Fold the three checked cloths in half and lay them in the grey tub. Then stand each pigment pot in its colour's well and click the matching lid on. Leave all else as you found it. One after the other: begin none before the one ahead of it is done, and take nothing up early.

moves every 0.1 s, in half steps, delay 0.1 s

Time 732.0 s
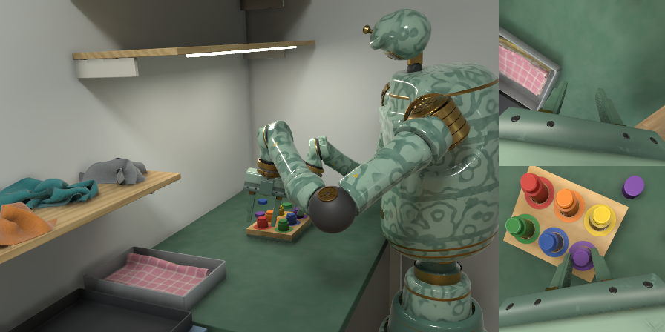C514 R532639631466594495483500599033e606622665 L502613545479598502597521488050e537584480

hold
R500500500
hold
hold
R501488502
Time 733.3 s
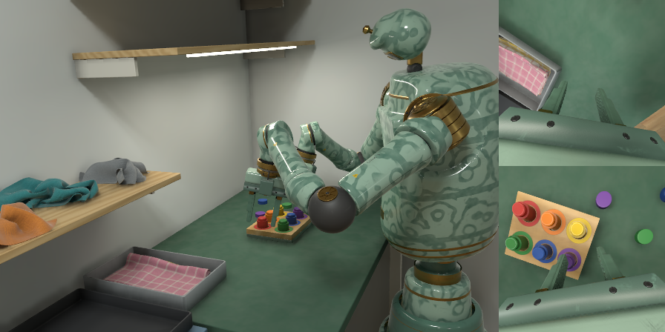C514 R529629640470595499494499600052e595612679 L502613545479598502597521488050e537584480

R446504549499520494500e467490497
R440508541500520496500e460496487
R438512533500520496500e458498479
R441520521501516497500e460502469
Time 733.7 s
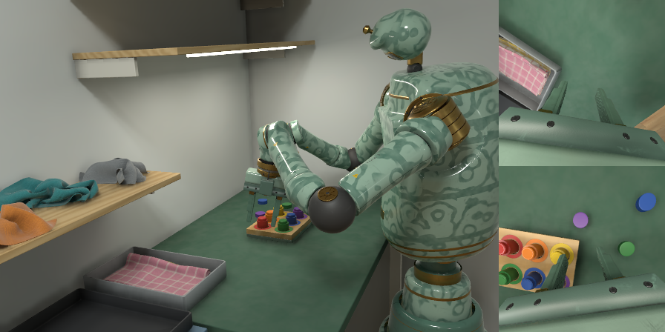C514 R517630653476597502512501599052e588609680 L502613545479598502597521488050e537584480

R447526506501512497500e464508464
R462524499502508499500e473508469
R474518497500506500500
hold
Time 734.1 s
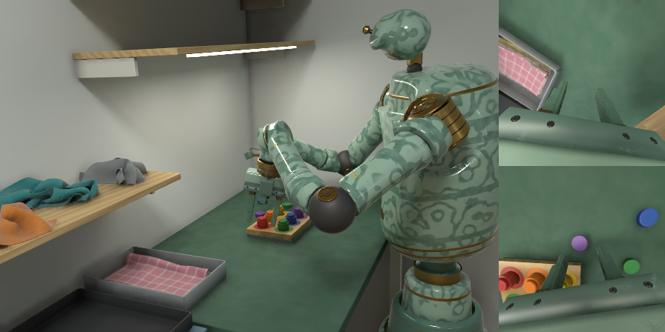C514 R506635656480598504521500598052e580610673 L502613545479598502597521488050e536584480

R499502498501500502500
hold
hold
hold
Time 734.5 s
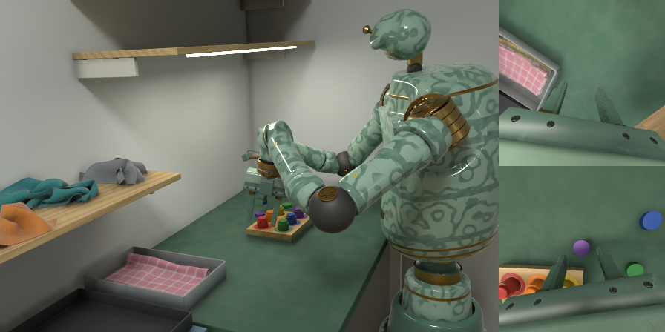C514 R504637656480598505523500597052e579610672 L502613545479598502597521488050e537584480

hold
R500504500
R498510501
R497520499
R497530499
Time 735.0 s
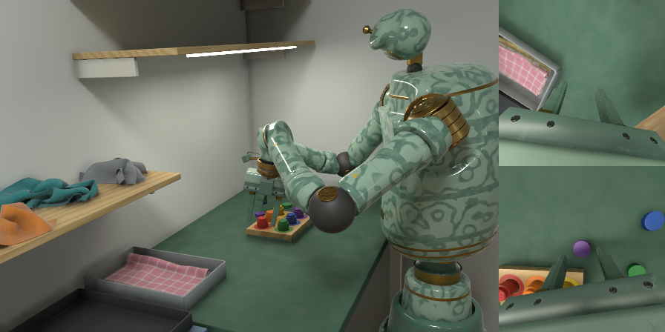C514 R504639656480598505523500597052e580610672 L502613545479598502597521488050e537584480

R497532499
R498530501
R498524501
R500514500
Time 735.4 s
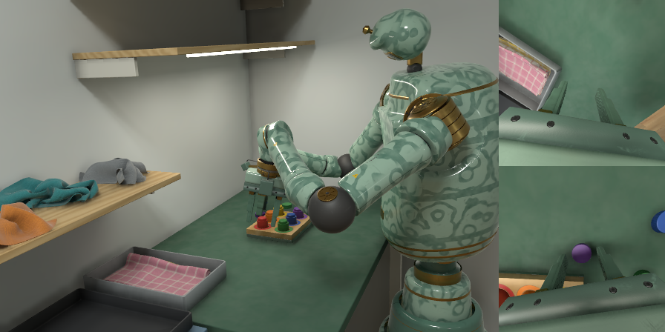C514 R503645655480598505523500597052e581612670 L502613545479598502597521488050e537584480

R500506500
hold
hold
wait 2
R502500499500500500492
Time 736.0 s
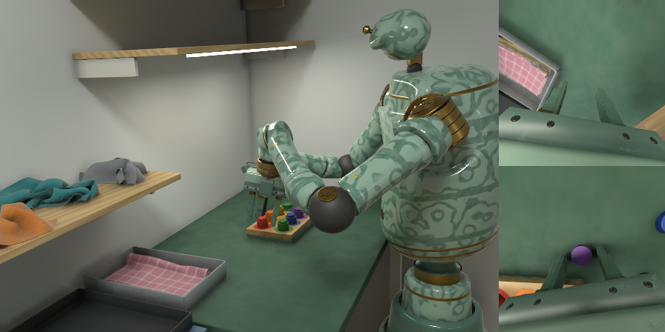C514 R503647655480598505523500597052e581612670 L502613545479598502597521488050e537584480

R502500499500500500486
R502500499
R502500499500500500462
hold
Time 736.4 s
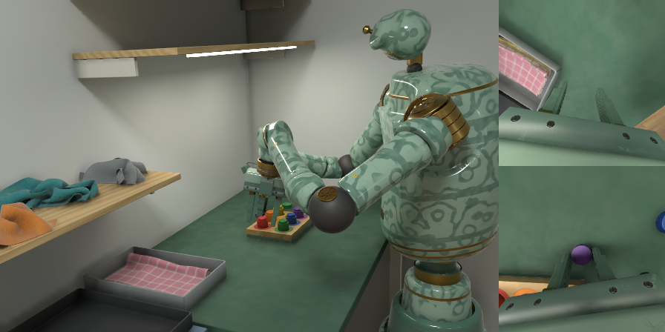C514 R503647655480598505523500597034e582612670 L502613545479598502597521488050e537584480

hold
hold
R500498500
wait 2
R502488499
R504476500
R507458501
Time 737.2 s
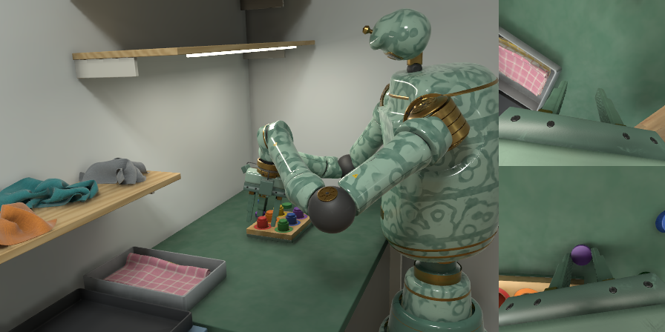C514 R503646655480598505523500597034e581612670 L502613545479598502597521488050e537584480

R513444500500498500500
R528444493500494500500
R540452486499490498500
R552466478501488497500e515480539
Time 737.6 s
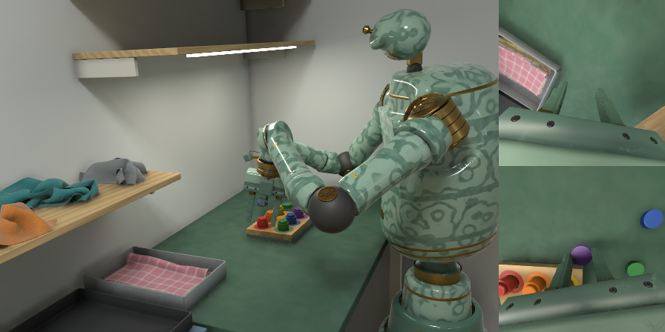C514 R506636655479598505521500598034e581610673 L501613545479598502597521488050e537584480

R561478469501486497500e522478545
R563490461499482498500
R561496456498480496500
R558498451498482496500e513486522
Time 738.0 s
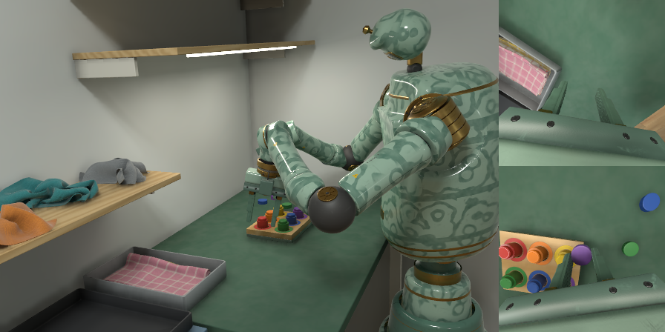C514 R516630650478598504512499599034e586607681 L502613545479598502597521488050e537584480

R554502448499482498500e510486520
R548504444499486498500e503496505
R538506447499492498500e496506493
R525506461499496498500
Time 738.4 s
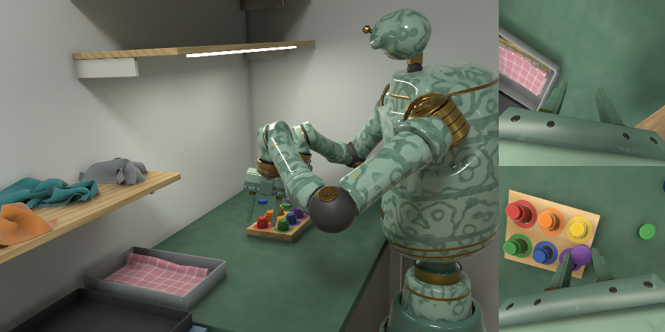C514 R528630639478598501499499600034e588605684 L502613545479598502597521488050e537584480

R515504477
R508502489500498500500
hold
R502500499
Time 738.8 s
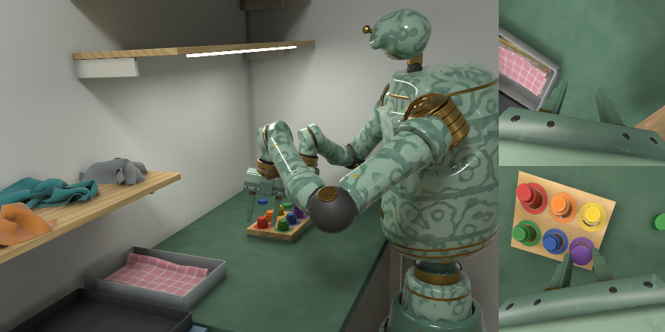C514 R533631631479598500496499600034e587606683 L502613545479598502597521488050e537584480

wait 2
R500500500
R499504498
R498506496
R498506496
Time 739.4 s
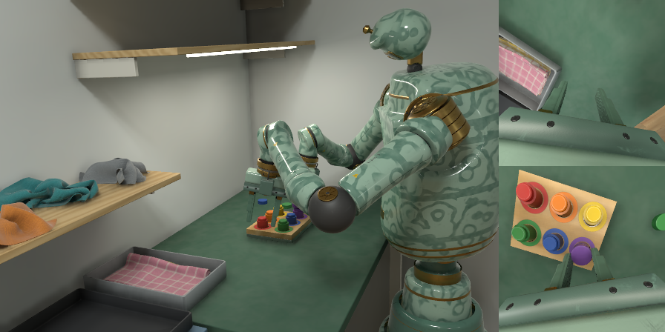C514 R533632631479598500496499600034e587606682 L502613545479598502597521488050e537584480

R499506498
R500506500
R502506499
R502508499
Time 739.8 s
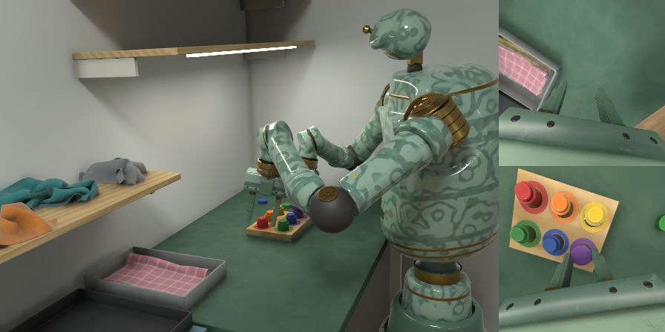C514 R532633631479598500495499600034e588607681 L502613545479598502597521488050e537584480

hold
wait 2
R500500500
R500502500
R500504500
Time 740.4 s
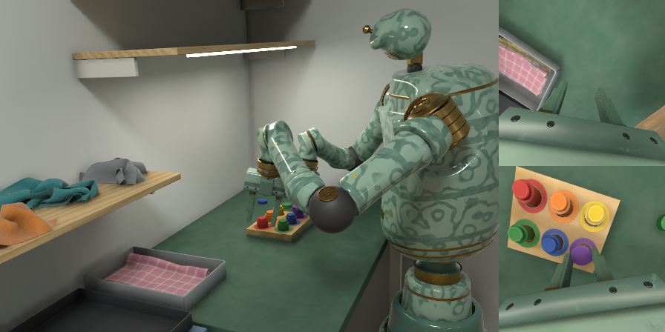C514 R532634631479598500495499600034e588608681 L502613545479598502597521488050e537584480

R500508500
R498510501
hold
hold
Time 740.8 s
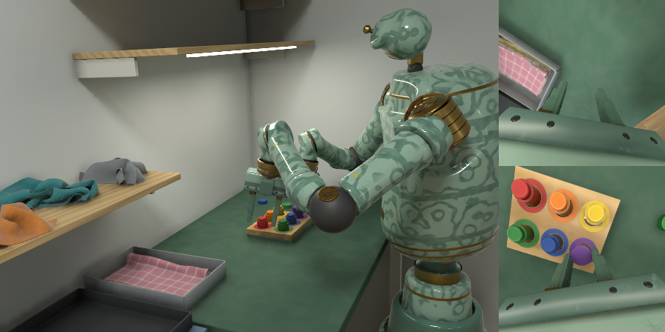C514 R533634631479598500495499600034e589608681 L502613545479598502597521488050e537584480

R497512499500500500500
R497514499
R497516499
R497518499
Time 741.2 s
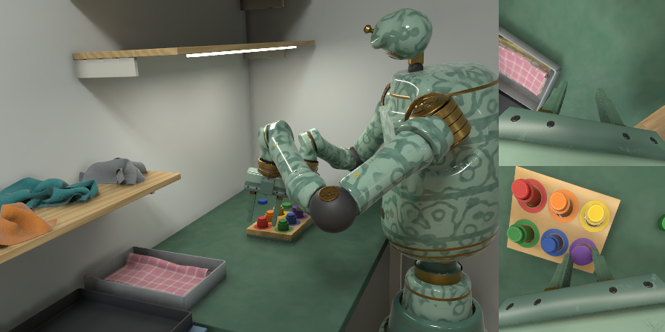C514 R532635631478598499495500600034e589608680 L502613545479598502597521488050e537584480

R498520501
hold
hold
R497516499
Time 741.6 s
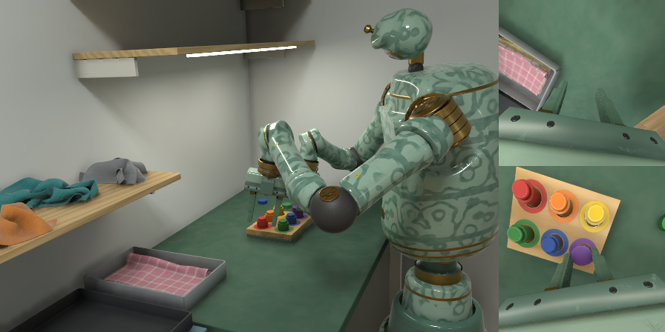C514 R532635631478598499495500600034e590609680 L502613545479598502597521488050e537584480

R497510499
R500506500e502506495
R500500500
R500496500
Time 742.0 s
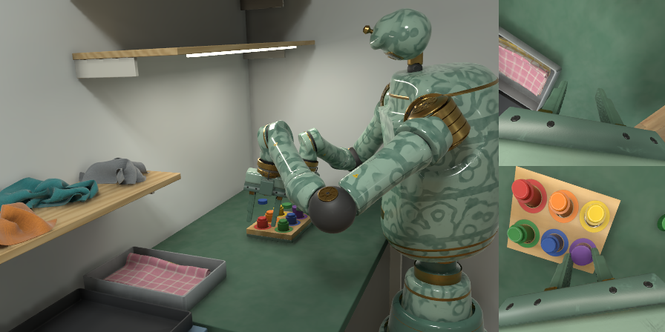C514 R532634631479598499495500600034e589609680 L502613545479598502597521488050e537584480

R500492500
hold
hold
hold
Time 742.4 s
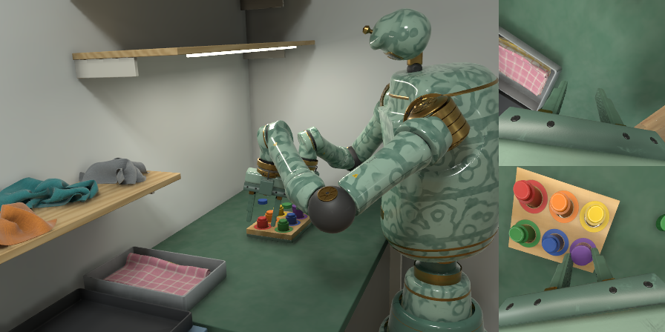C514 R532634631479598499495500600034e588608681 L502613545479598502597521488050e537584480

R500500500
R500504500
R500506500
R500506500
hold
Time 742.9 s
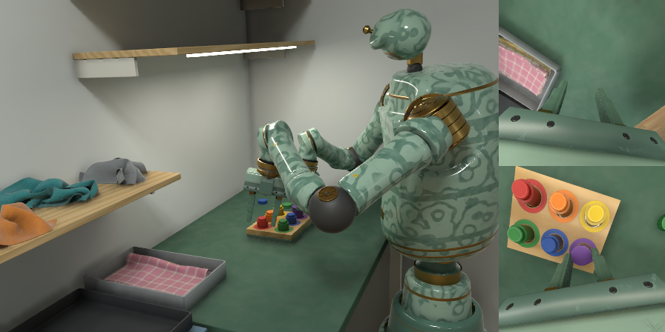C514 R532634631479598499495500600034e589608681 L502613545479598502597521488050e537584480

hold
R500502500500500500514
hold
hold
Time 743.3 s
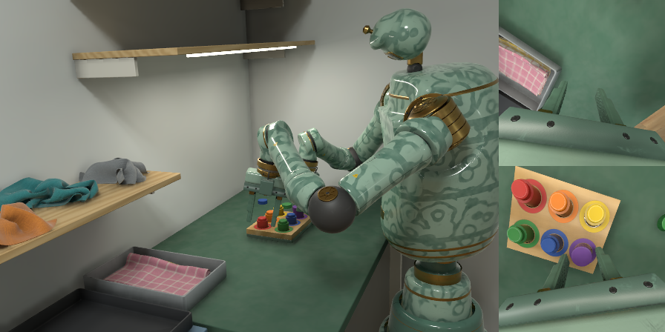C514 R532635631479598499495500600048e589609680 L502613545479598502597521488050e537584480

R502500499
hold
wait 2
R499492503
R497484508
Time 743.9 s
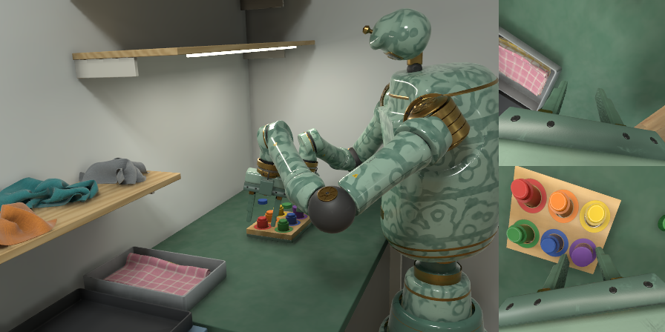C514 R532635631479598499495500600048e589609680 L502613545479598502597521488050e537584480

R490476521499502503500
R483472533499502507503
R476478546500502509500e517498512
R468488556499504512500
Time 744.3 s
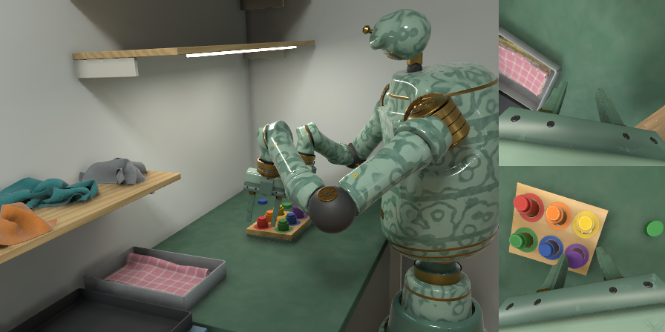C514 R529629637476597499496500600051e588606684 L502613545479598502597521488050e537584480

R463494564500506513500
R463498568500506513500
R465502569500508509500
R468504570502512504500e511500504
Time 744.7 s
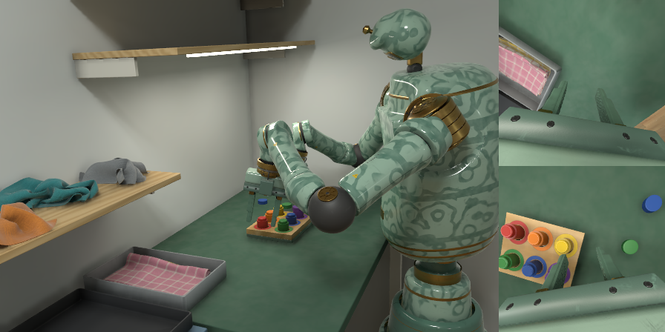C514 R522629651468595500501501600051e595607685 L502613545479598502597521488050e537584480

R468506570500514500500
R470510569501514497500
R471510571501514497500
R472510570501514497500
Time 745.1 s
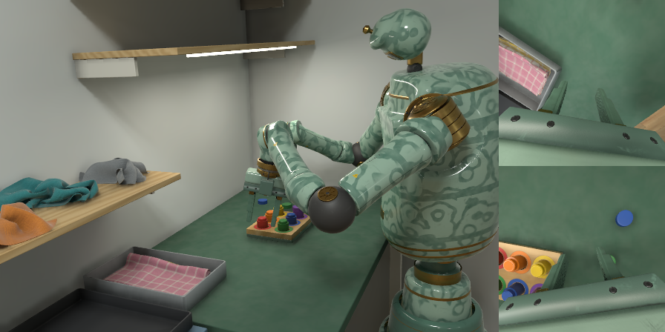C514 R515631666469595503511500599051e595606687 L502613545479598502597521488050e537584480

R475512571501514497500e489496501
R478514572500514496500e488498499
R481516570500514496500
R485514564501512497500
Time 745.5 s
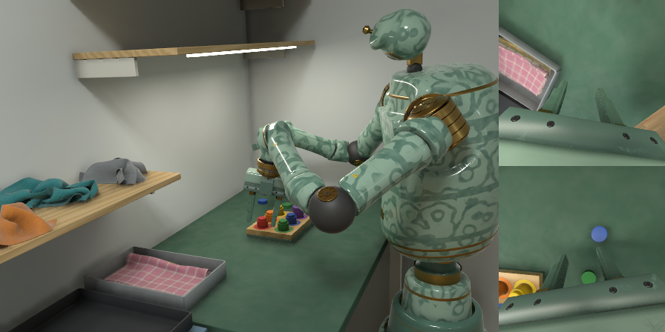C514 R510634682473596506521500598051e593604687 L502613545479598502597521488050e537584480

R490512547501508497500
R495506530500506500500
R498502514
hold
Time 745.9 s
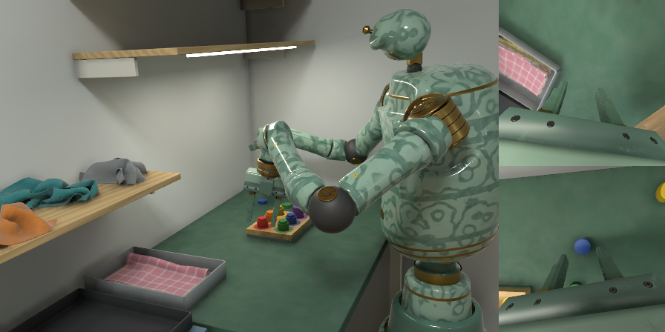C514 R508636691475597507526500597051e591603688 L502613545479598502597521488050e537584480

hold
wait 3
R499498498
hold
hold
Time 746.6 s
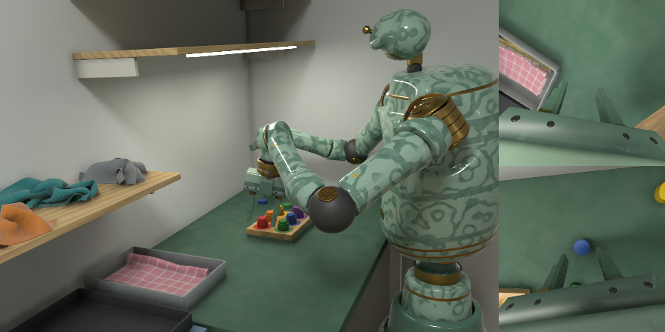C514 R508636691475596507527500596051e591603688 L502613545479598502597521488050e537584480

hold
R500504500
R499512498
R497522499
R496528500
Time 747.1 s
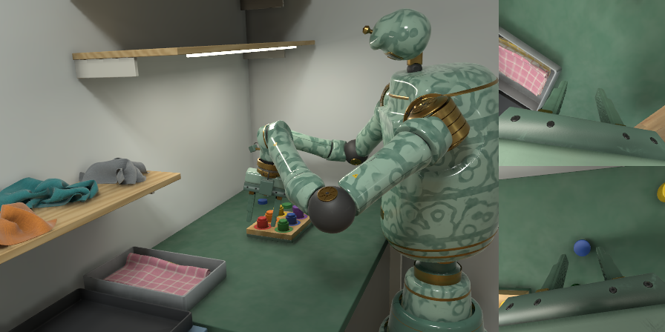C514 R507638691475596507527500596051e591603688 L502613545479598502597521488050e537584480

R496532500
R496530502
R496522502
R497514499
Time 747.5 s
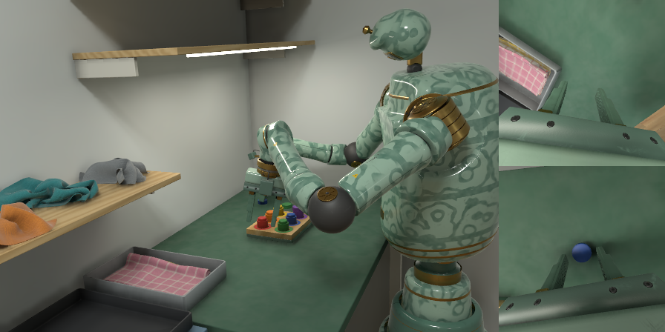C514 R506645691475597507527500596051e591605686 L502613545479598502597521488050e537584480

hold
hold
hold
R500500500500500500493
R500502500500500500487
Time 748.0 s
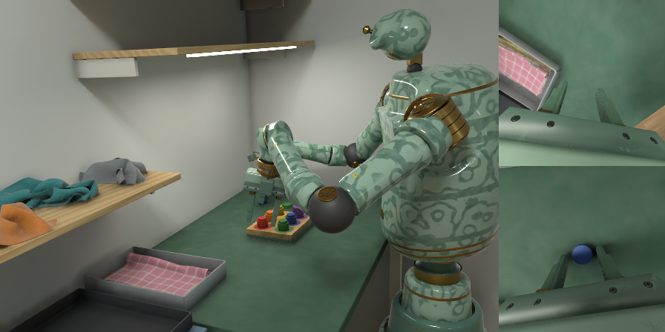C514 R506647691475596507527500596051e591606685 L502613545479598502597521488050e537584480

R500502500
hold
hold
R502498499500500500462
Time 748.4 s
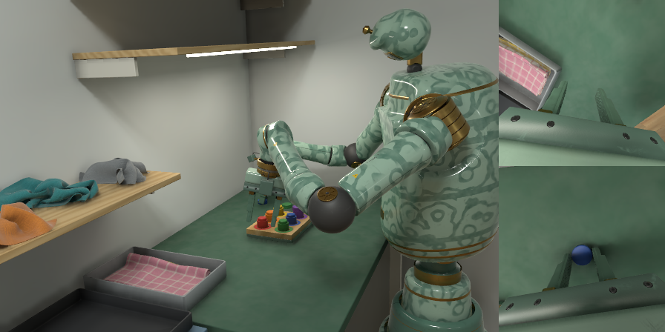C514 R506647691475596507527500596038e591606685 L502613545479598502597521488050e537584480

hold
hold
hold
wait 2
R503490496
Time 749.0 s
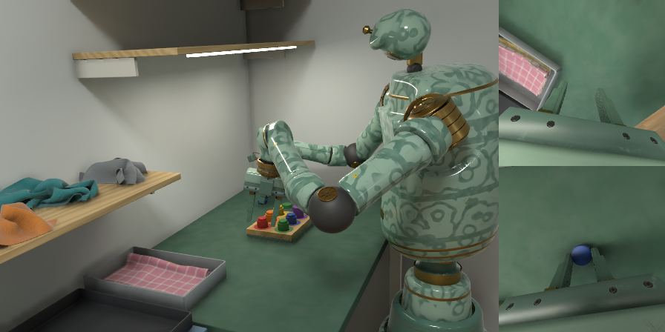C514 R506647691475597507527500596034e591606685 L502613545479598502597521488050e537584480

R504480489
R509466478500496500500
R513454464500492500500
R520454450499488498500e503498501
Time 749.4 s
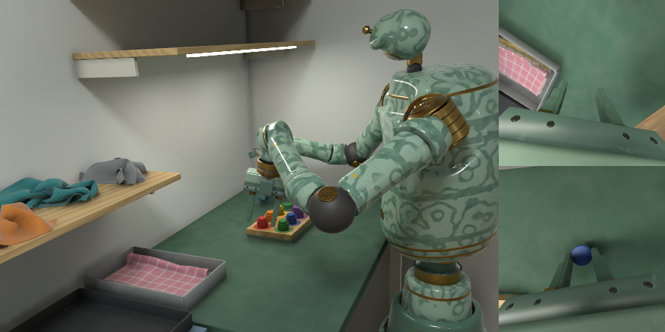C514 R507641688474596507525500597034e591605686 L502613545479598502597521488050e537584480

R523460439499486498500
R526468431499484498500
R527474428499484498500
R528480426499484498500
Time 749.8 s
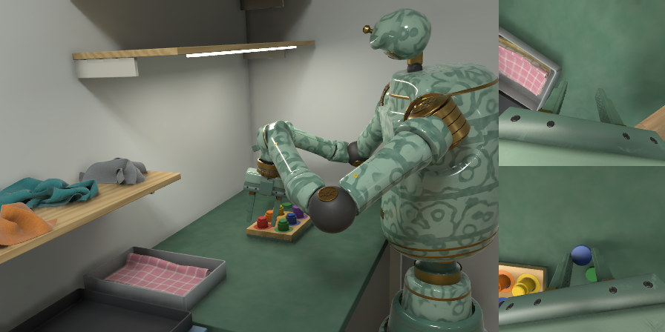C514 R512633674474596504514500599034e592605686 L502613545479598502597521488050e537584480

R528482421499484498500e496504496
R526486422499484498500e491506491
R525488420499484498500e488504490
R523492421499486498500e483504488
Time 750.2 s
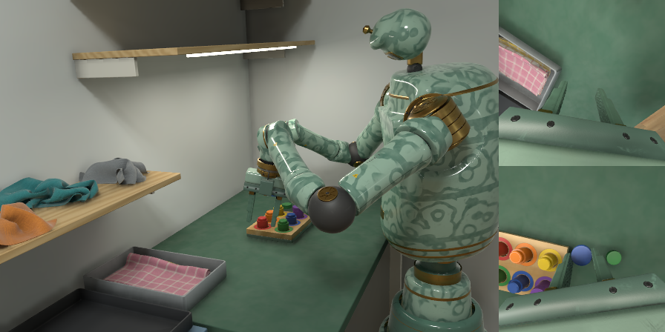C514 R517629657474597501502499600034e592605686 L502613545479598502597521488050e537584480

R521496422500488500500e478506484
R519498419498488501500e477508480
R518498419497488499500e474508475
R519500421499490498500e471510470
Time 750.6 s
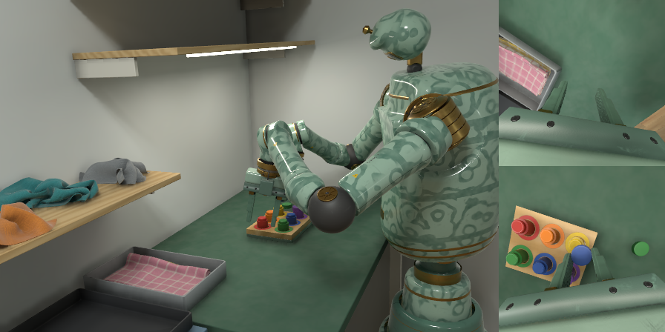C514 R521629640474596499493500600034e587606683 L502613545479598502597521488050e537584480

R517502422500492500500e470510466
R516506425e472510467
R516508434e471502474
R512506452e476494488
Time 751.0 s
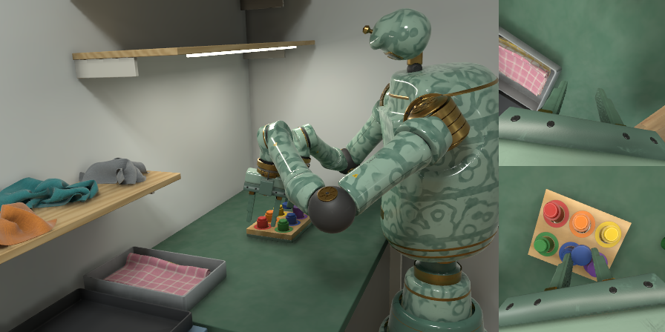C514 R525630623474596498489499599034e581608675 L502613545479598502597521488050e537584480

R506504472e484492495
R504502487
hold
hold
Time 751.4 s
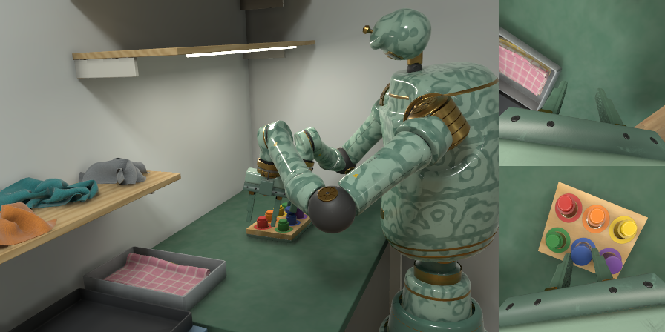C514 R526631617474596497488500599034e577607674 L502613545479598502597521488050e537584480

R500498500
hold
R500502500
R498504501
R498506501
R498508501
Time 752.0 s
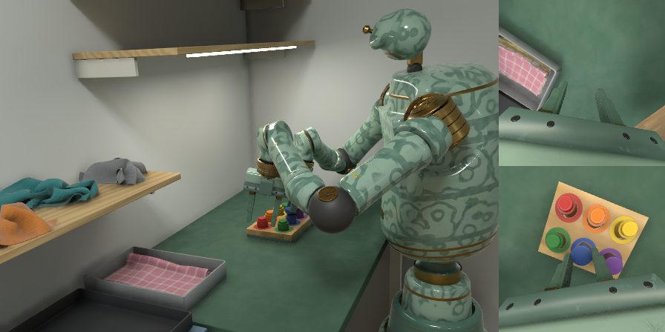C514 R526631617474596497488500599034e577608673 L502613545479598502597521488050e537584480

R500508500
R500506500
R500506500
R501506502
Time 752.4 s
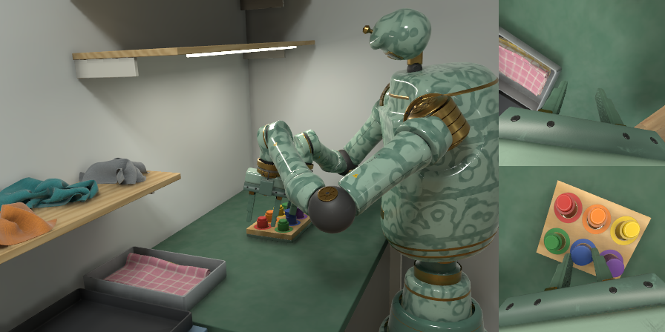C514 R525633617474597497488500599034e578609673 L502613545479598502597521488050e537584480

R501506502
hold
hold
R502502499
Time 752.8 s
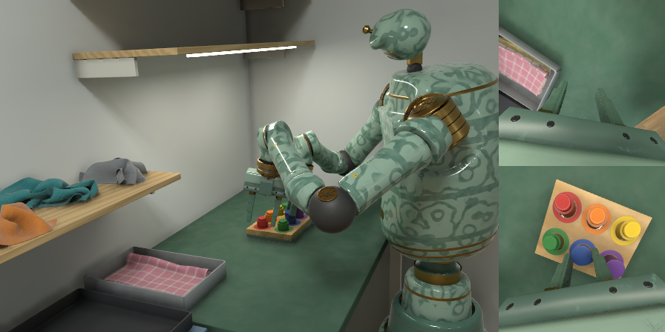C514 R525634618474597497488500599034e579609673 L502613545479598502597521488050e537584480

R500504500
R499506498
R500508500
R500512500
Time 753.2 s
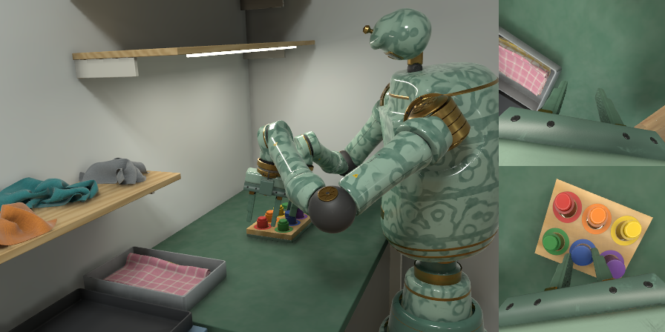C514 R525634618474596497488500599034e579609673 L502613545479598502597521488050e537584480

R500514500
R498516501
R497518499
hold
